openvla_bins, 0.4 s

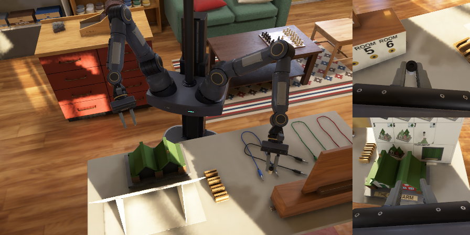R -213 31 1301, 33 94 -7, -92 30 -25, 36. L 418 230 1251, -18 98 -7, -96 -16 22, 19. Base. Camera 1148, -4 -71 -70

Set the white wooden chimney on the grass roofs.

94 114 173 128 103 105 83 58 105 122 129 137 136 0 128 128 128
